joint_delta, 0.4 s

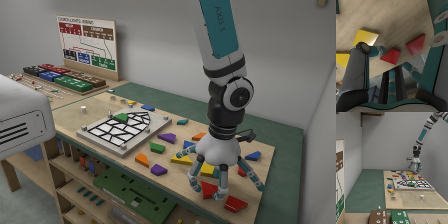R joints 40 43 112 1 25 134, 423 -305 47, 0 1 -100, -100 -9 0, 61, tips 0 -38 146, 112 -36 129, 23 31 147, -22 31 147, -112 -37 129. Torso joints 812. Base. Camera 20 -423 438, 75 49 -44, 57 -82 5

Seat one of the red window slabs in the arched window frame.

R498500502497496503501t500500500i500499500m499500500r500500500l500500500 B500500500
